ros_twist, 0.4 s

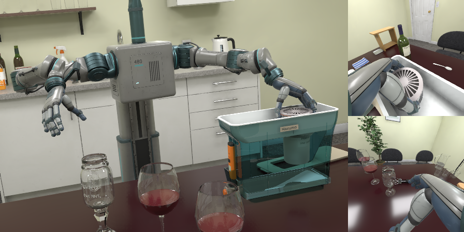R 551 -404 282, 31 40 -86, 75 -66 -3, 93, tips 15 -20 117, 22 114 113, 4 115 117, -12 115 114, -28 111 91. L 791 246 245, 37 -27 -89, -55 -83 2, 92, tips 15 2 122, 20 -108 116, 4 -102 123, -13 -101 120, -28 -98 100. Camera 1823 -589 572, -90 37 -23, 40 91 -8

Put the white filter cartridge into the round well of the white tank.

right_twist: {linear: {x: 0.000, y: 0.000, z: 0.000}, angular: {x: 0.00, y: 0.00, z: 0.00}}
right_gripper: {position: 0.093}
right_thumb: {thumb_x: 0.000, thumb_y: 0.000, thumb_z: 0.000}
right_index: {index_x: 0.000, index_y: 0.000, index_z: 0.000}
right_middle: {middle_x: 0.000, middle_y: 0.000, middle_z: 0.000}
right_ring: {ring_x: 0.000, ring_y: 0.000, ring_z: 0.000}
right_little: {little_x: 0.000, little_y: 0.000, little_z: 0.000}
left_twist: {linear: {x: -0.001, y: -0.001, z: -0.025}, angular: {x: 0.00, y: 0.00, z: 0.00}}
left_gripper: {position: 0.077}
left_thumb: {thumb_x: 0.000, thumb_y: 0.000, thumb_z: 0.000}
left_index: {index_x: 0.000, index_y: 0.000, index_z: 0.000}
left_middle: {middle_x: 0.000, middle_y: 0.000, middle_z: 0.000}
left_ring: {ring_x: 0.000, ring_y: 0.000, ring_z: 0.000}
left_little: {little_x: 0.000, little_y: 0.000, little_z: 0.000}
